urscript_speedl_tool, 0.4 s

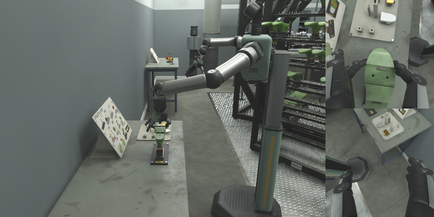R 266 441 2180, -31 78 -54, -87 -1 49, 126, tips 0 -75 145, 23 74 147, 0 74 147, -23 74 147. L -25 627 1515, -1 85 52, 100 0 3, 55, tips 0 38 145, 23 -87 141, 0 -35 146, -23 -78 145. Base. Camera 773, 0 32 95, 100 1 0

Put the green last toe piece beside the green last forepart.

speedl(in_tool([0.000, 0.000, 0.000, 0.00, 0.00, 0.00]), a=5) # right
rq_move(0) # right
set_thumb([0.000, 0.000, 0.000]) # right
set_index([0.000, 0.000, 0.000]) # right
set_middle([0.000, 0.000, 0.000]) # right
set_ring([0.000, 0.000, 0.000]) # right
speedl(in_tool([0.000, -0.002, -0.001, 0.00, 0.00, 0.00]), a=5) # left
rq_move(136) # left
set_thumb([0.000, 0.036, 0.005]) # left
set_index([0.000, 0.000, 0.000]) # left
set_middle([0.000, -0.056, 0.013]) # left
set_ring([0.000, 0.000, 0.000]) # left
set_base([0.000, 0.000, 0.000])
